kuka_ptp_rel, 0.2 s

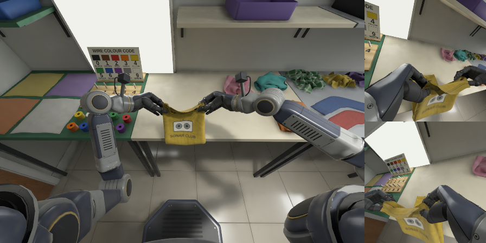R joints 63 77 -88 110 85 -40 67, 482 -74 930, -10 82 -56, 98 0 -18, 0, tips 16 40 124, 22 55 125, 4 52 125, -12 48 121, -27 50 110. L joints 9 28 -2 111 47 -98 42, 477 71 929, -11 -82 -56, -98 0 18, 0, tips 15 -38 124, 20 -53 126, 4 -53 125, -12 -47 122, -28 -49 109. Torso joints 470. Base. Head 0 52. Camera 108 -1 1324, 61 0 -79, 0 -100 0

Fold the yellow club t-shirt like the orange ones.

R: PTP_REL {A1 -4.23, A2 -0.21, A3 0.72, A4 -7.20, A5 5.77, A6 -3.86, A7 -2.75}
L: PTP_REL {A1 -0.49, A2 3.15, A3 -0.37, A4 -6.91, A5 -0.46, A6 -1.37, A7 1.69}
L: GRIP(0.0)
